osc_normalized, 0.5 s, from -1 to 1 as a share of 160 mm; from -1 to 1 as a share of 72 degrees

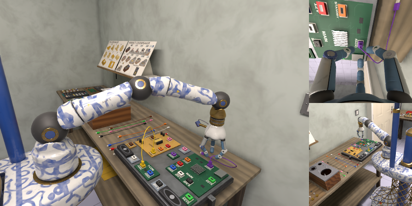R 635 -262 122, 1 0 -100, 91 -42 0, 34, tips 0 -25 147, 22 12 147, -21 12 147. Base. Camera 17 -637 588, 57 75 -33, 80 -60 2

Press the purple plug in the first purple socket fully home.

[0.006, 0.001, -0.074, 0.000, 0.000, 0.000, 0.53, 0.000, 0.000, 0.000, 0.000, 0.000, 0.000, 0.000, 0.000, 0.000, 0.000, 0.000, 0.000]
